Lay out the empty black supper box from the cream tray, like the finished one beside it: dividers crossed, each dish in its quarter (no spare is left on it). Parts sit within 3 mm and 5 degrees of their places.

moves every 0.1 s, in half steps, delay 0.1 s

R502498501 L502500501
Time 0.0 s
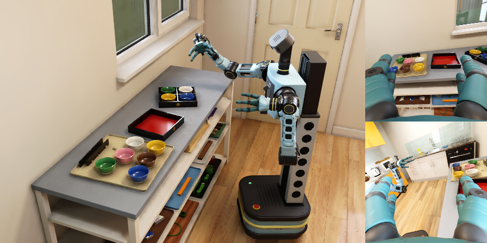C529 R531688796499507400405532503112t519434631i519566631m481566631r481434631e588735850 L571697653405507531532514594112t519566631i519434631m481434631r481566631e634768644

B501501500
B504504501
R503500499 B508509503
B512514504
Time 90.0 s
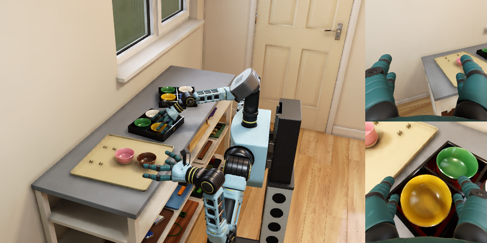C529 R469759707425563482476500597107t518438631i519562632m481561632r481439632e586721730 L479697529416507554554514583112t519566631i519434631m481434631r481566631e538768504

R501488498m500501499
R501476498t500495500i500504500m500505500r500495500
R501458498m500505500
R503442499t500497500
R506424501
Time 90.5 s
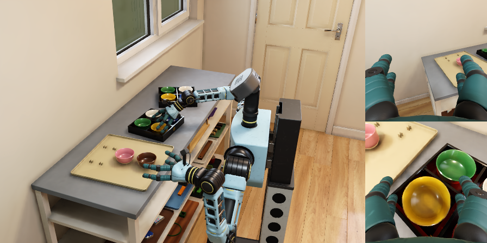C529 R469756707425563482476500597112t518434631i519565631m481565631r481435631e586721730 L479697529416507554554514583112t519566631i519434631m481434631r481566631e538768504

R514410503
R527396506
R541390509
R555390513
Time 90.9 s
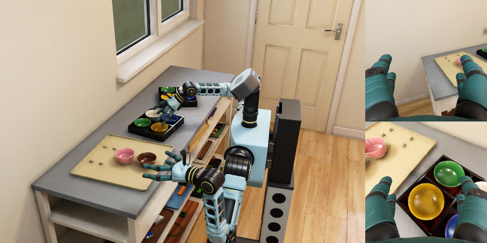C529 R471742708425563482476500597112t518434631i519566631m481566631r481434631e587718730 L479697529416507554554514583112t519566631i519434631m481434631r481566631e538768504

R563396515
R561410514
R555424513
R542442510
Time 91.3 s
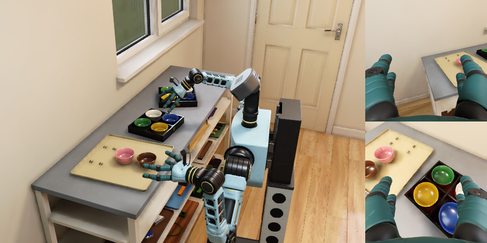C529 R480725710425563482477500597112t518434631i519566631m481566631r481434631e594714729 L479697529416507554554514583112t519566631i519434631m481434631r481566631e538768504

R531458506
R519476504
R509488500
hold
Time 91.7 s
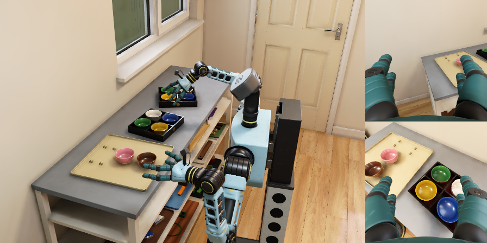C529 R486717711425563482476500597112t518434631i519566631m481566631r481434631e598712728 L479697529416507554554514583112t519566631i519434631m481434631r481566631e538768504

hold
hold
hold
hold
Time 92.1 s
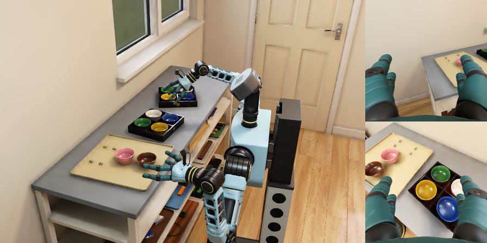C529 R486717711425563482476500597112t518434631i519566631m481566631r481434631e598712728 L479697529416507554554514583112t519566631i519434631m481434631r481566631e538768504

hold
hold
hold
hold
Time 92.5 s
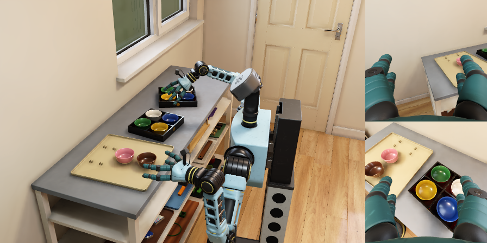C529 R486717711425563482476500597112t518434631i519566631m481566631r481434631e598712728 L479697529416507554554514583112t519566631i519434631m481434631r481566631e538768504

done
